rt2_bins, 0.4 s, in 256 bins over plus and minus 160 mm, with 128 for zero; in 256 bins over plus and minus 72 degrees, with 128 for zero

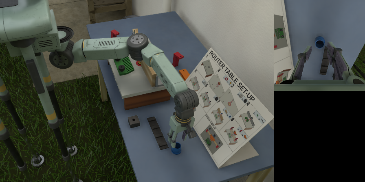R 619 -493 82, 0 1 -100, -99 -12 0, 48. Base. Camera 249 -1058 1030, 22 67 -71, 95 -30 1

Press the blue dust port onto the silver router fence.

0 128 125 122 128 128 128 152 128 128 128
